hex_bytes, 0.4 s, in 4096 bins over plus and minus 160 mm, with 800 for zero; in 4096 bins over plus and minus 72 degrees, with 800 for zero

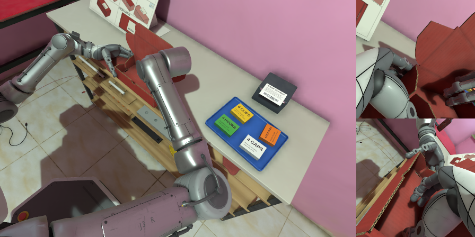R -50 567 515, 10 97 20, -77 -6 64, 48, tips 13 19 134, 25 83 136, 7 83 135, -11 43 72. L -160 572 601, 72 27 -64, -66 -5 -75, 104, tips 9 11 133, 25 -110 135, 6 -112 135, -11 -114 131. Base. Camera 1372, 7 84 53, 100 -9 0

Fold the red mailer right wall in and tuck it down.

8557F595A80080080088F8008008008008008008008008008008008008008008008008008001E87FF8117FF7ED7FD7FF800800800800800800800800800
